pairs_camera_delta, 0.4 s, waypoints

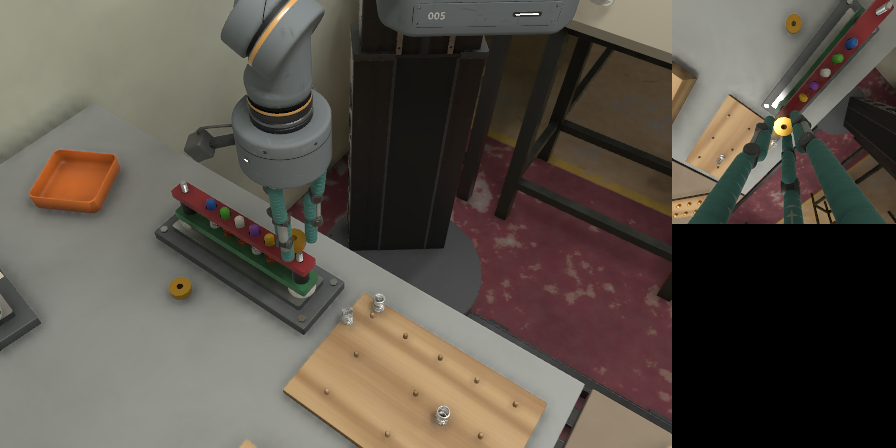R -53 16 759, 0 64 77, -71 -54 45, 30. Base. Camera 737, 0 -64 -77

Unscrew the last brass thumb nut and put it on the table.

position x=-60 y=+24 z=-14 rotation rx=+0.2 ry=+9.2 rz=+10.9 grip=-9 | base forward=+0 left=+0 turn_left=+0.0
